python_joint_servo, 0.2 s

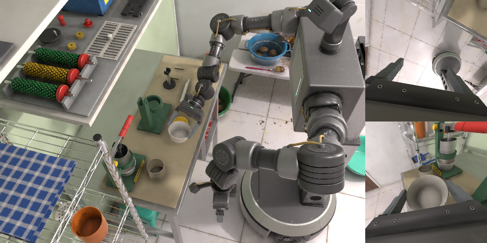R joints 76 15 -111 93 5 -22 77, 589 116 129, 47 80 -38, 88 -47 10, 98. L joints -16 129 6 118 -60 26 133, 389 500 279, 0 0 -100, 0 -100 0, 110. Torso joints 762. Base. Camera 379 970 1371, 13 -58 -80, -99 -12 -7
right.servo_j([1.333, 0.264, -1.930, 1.631, 0.090, -0.383, 1.337])
right.gripper.move(0.098)
left.servo_j([-0.279, 2.246, 0.109, 2.062, -1.043, 0.456, 2.322])
left.gripper.move(0.110)
torso.move(0.762)
base.move(0.000, 0.000, 0.000)

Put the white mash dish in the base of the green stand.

right.servo_j([1.250, 0.381, -1.924, 1.793, 0.422, -0.555, 1.081])
right.gripper.move(0.095)
left.servo_j([-0.281, 2.245, 0.109, 2.061, -1.042, 0.454, 2.322])
